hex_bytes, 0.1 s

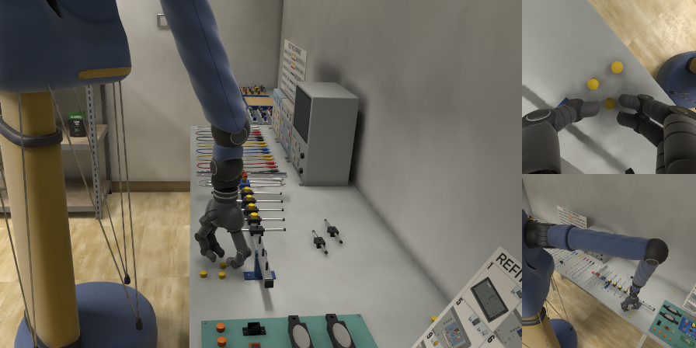R -60 656 1044, -1 100 0, -77 0 64, 25, tips 0 -25 159, 15 23 160, -15 23 160. Base. Camera 676, 2 37 93, 100 -6 0

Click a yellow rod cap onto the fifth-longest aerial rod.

7FD7FE823800800800D57800800800800800800800800800800800800
